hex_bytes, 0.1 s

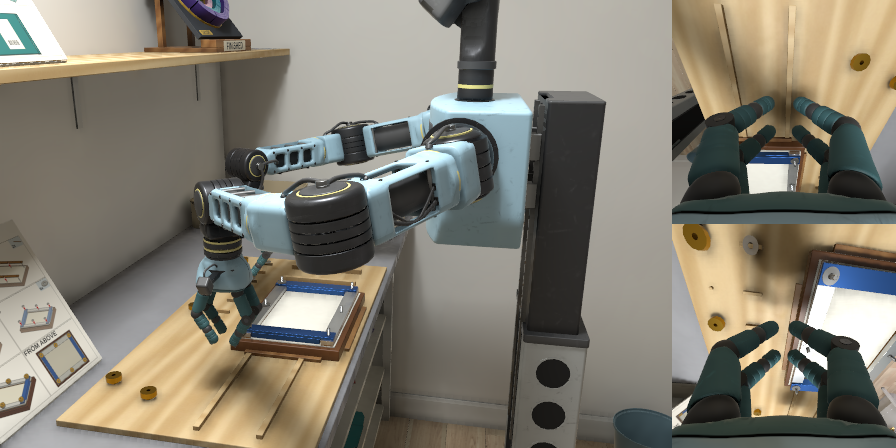R -183 474 1263, 0 100 -6, 100 -1 -8, 9, tips 19 -13 130, 19 13 130, -19 12 130, -19 -12 130. L -176 463 935, 0 100 0, -98 0 20, 19, tips 18 17 131, 19 -18 131, -19 -17 131, -19 17 131. Base. Camera 1403, 0 29 96, 100 0 0

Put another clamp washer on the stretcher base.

8D177B81E81180685EFFF8007D480F80083F81280083B8138007C5813800800800800800800D45800800800800800800800800800800800800800800800
